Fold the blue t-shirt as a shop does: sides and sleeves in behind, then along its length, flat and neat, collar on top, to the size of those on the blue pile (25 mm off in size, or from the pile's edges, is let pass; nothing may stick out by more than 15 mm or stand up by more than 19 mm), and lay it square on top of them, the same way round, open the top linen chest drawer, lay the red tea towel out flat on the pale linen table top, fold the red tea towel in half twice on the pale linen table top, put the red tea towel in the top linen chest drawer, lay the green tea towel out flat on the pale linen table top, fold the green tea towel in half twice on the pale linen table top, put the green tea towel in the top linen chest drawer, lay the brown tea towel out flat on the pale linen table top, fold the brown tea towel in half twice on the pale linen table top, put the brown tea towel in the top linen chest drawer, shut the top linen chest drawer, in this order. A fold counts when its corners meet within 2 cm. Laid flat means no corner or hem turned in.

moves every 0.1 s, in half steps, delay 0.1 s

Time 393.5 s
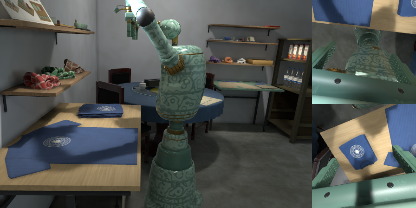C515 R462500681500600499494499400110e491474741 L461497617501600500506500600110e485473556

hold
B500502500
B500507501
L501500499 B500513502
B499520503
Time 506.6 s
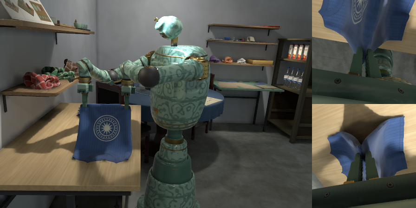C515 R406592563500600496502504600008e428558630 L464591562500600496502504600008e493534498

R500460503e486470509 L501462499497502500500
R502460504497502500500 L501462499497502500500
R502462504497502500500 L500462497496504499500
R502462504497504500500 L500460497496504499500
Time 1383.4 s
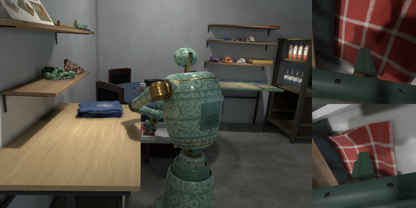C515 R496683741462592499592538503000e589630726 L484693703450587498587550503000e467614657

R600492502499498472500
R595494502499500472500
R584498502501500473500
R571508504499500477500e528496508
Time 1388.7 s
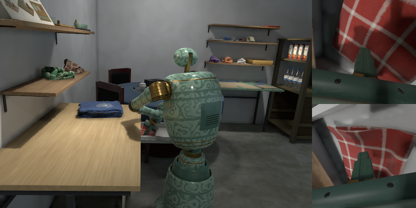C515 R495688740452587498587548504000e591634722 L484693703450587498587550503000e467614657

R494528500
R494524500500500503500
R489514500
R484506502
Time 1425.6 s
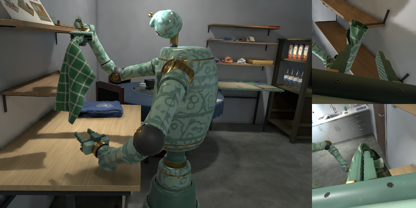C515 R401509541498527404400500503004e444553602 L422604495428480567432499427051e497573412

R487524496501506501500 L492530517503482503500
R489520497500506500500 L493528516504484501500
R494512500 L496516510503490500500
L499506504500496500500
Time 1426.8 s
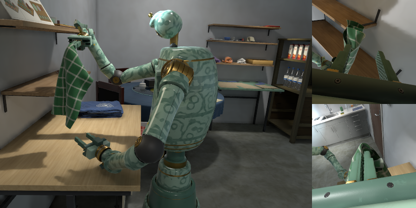C515 R399514541494528404400500506004e445556600 L420609498422478558440500420051e498581418

hold
hold
hold
hold
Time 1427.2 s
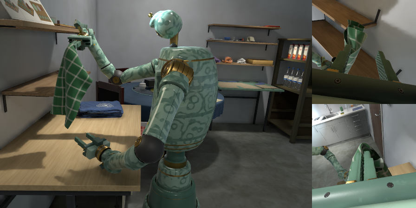C515 R399514541494528404400500506004e445556600 L420609498422478558440500420051e498581418

hold
hold
hold
hold
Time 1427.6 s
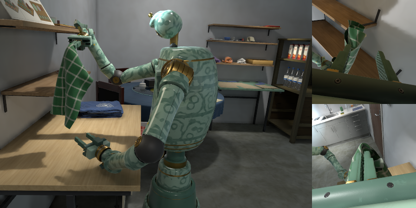C515 R399514541494528404400500506004e445556600 L420609498422478558440500420051e498581418

hold
hold
hold
hold
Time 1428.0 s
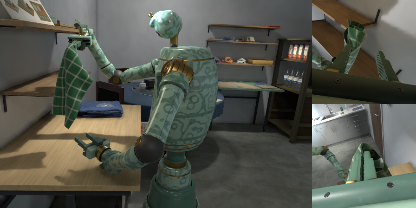C515 R399514541494528404400500506004e445556600 L420609498422478558440500420051e498581418

hold
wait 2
L493494504497502506497
L486492509493506513500
L483490512493506516500
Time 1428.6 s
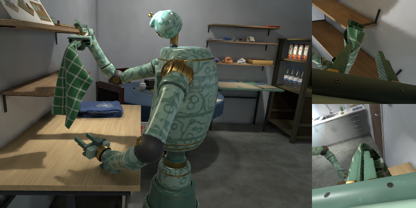C515 R399513541494528404400500506004e445556600 L419609499423476559440497420048e496581418

L483490512493506516500
L482490510493506516500
L482490510492506514500
L483490512492506514497
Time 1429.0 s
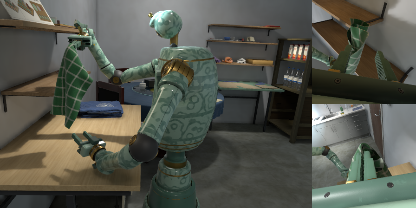C515 R399514541494528404400500506004e445556600 L415607501429471564437486424048e491581421

L485490510493506516500
L483492509493506516500
L482490510493506516500
L483490512493506516500
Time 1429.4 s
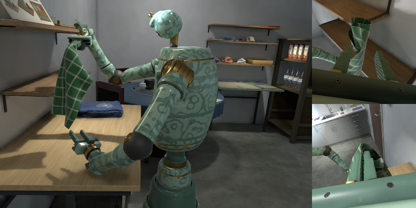C515 R399514541494528404400500506004e445556600 L412605503436466569436475428045e487581424

L485492510492506514500
hold
hold
L500498500500500500500
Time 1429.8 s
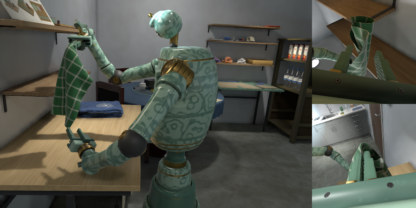C515 R399514541494528404400500506004e445556600 L409604505441464572436467431045e484581425

L500498500
hold
L501500501500500500497
L496496507
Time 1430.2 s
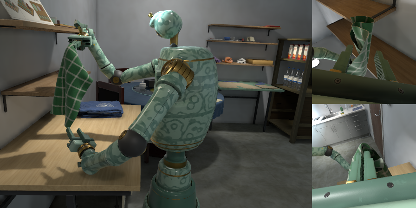C515 R399514541494528404400500506004e445556600 L409604505441464572436467431045e484581426

L490492513
L486488517
L486488520
L488488519
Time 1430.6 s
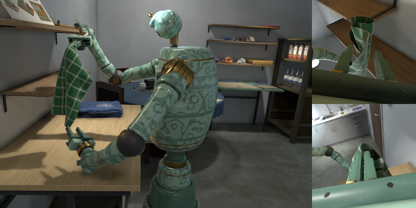C515 R399514541494528404400500506004e445556600 L407603508441464572436467431042e482581427

L486488517500500500497
L486488517
L488490519
L493492513
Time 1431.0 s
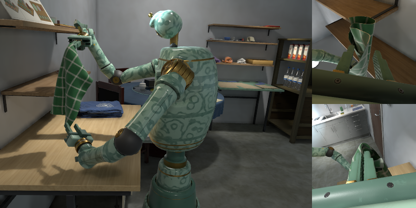C515 R399514541494528404400500506004e445556600 L404600512441464572436467431039e479581430

hold
hold
L501500499500500500488
hold
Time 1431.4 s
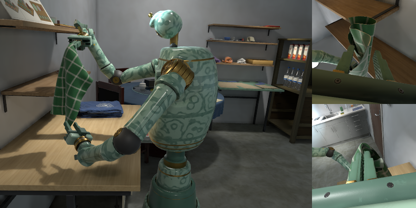C515 R399514541494528404400500506004e445556600 L403600513441464572436467431039e479581430

hold
hold
L501498501500500500486
hold
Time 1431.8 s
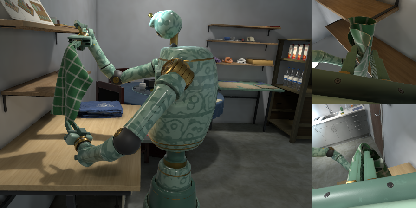C515 R399514541494528404400500506004e445556600 L403600513441464572436467431013e479581430

hold
L501498499500500500487
hold
hold
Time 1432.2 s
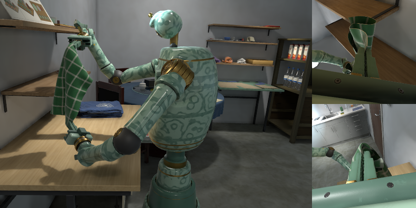C515 R399514541494528404400500506004e445556600 L403600513441464572436467431002e479581430

hold
hold
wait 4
R501502501500504497500 L498492496508494488500
R502504504498506496500 L496484490514488477500
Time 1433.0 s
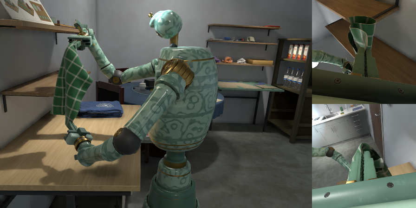C515 R399514541493528404400501507004e445557600 L403599512439465571436470429002e480581429

R503504506498506493500 L495480487516486471500
R504504507498508493500 L497480489518488470500
R503504506498508493500 L497478489518488470500
R503506506498508493500 L495476487516486471500
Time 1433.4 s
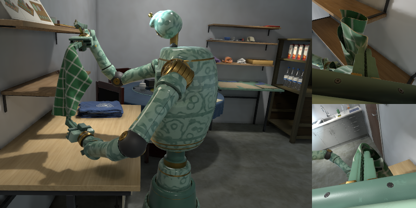C515 R399515542489527404401506513004e446559601 L401595510425472560439493421002e485582426

R503506506498506493500 L497476489516486471500
R503506506498506493500 L498476490518486470500e518506492
R503504506498508493500 L498474490519488471500e514502494
R503504506500508492500 L497474489518488473500
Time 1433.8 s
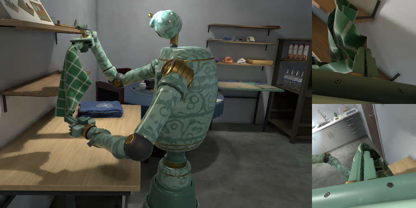C515 R399516543486527405402511518004e447562603 L401590508415482550448516416002e489583424

R503504506501508493500 L498474490516486471500
R503506506500508494500 L498472490518486470500
R503506506498506493500 L497472492518488470500
R503506506498506493500 L497472492518488470500
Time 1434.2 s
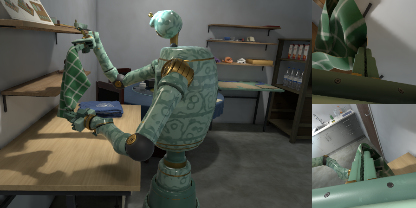C515 R400518545482528406404516523004e448563604 L400584505408495540461536415002e489582423

R502506504498508493500 L500474492519488471500
R502504504498508493500 L501472493523490473500
R503504506498506493500 L500472494526492475500
R503504506500506494500 L500470494529492478500
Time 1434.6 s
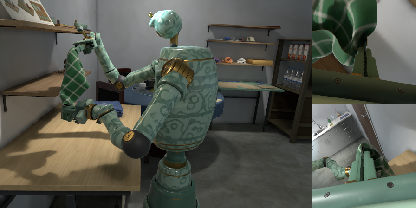C515 R400519545478528406406522528004e449565606 L400578504406508533476556421002e486580423

R503504506500506494500 L500470494529492478500
R503504506500506494500 L501468496529492478500
R503504506500506494500 L501466496529492478500
R502504504498506493500 L501466496528492477500
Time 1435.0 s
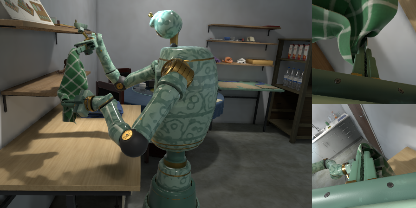C515 R400520547475529408409525532004e450566607 L400572503406516530491574434002e484580424

R502504504498506493500 L500466494528492477500
R502504504500506494500 L500464497529492478500
R503504506500506494500 L501464499529492478500
R503506506498506493500 L501462496529492478500
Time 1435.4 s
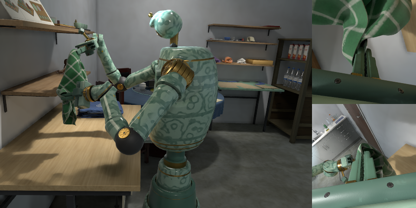C515 R400521548472530409412530536004e451567608 L400564502408525529508587451002e480579427

R503506506498508493500 L503460497528492477500
R503504506500508494500 L503460497528492477500
R503504506498506496500 L501460499529492478500
R502504504498506496500e503508497 L501458499529492478500
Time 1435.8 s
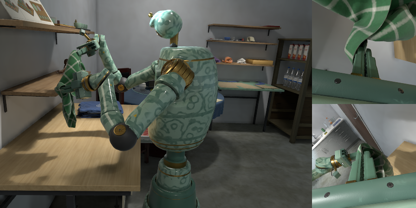C515 R401523549469530410415534541004e452569610 L400556501411534530525592471002e474577430

R502504504498506493500 L501458499526492478500
R503504503500506494500 L503462497525492480500
R503502503500504497500 L503474500515496487500
L503488500507498496500
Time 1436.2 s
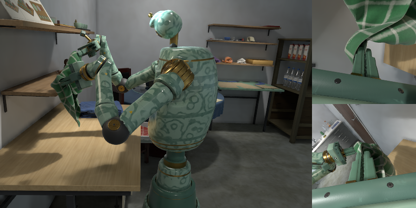C515 R401523549466531411418537544004e452570610 L400549501414541532539591488002e469573433

L500498500
hold
hold
R503512506497506492500 L504478496514498491500
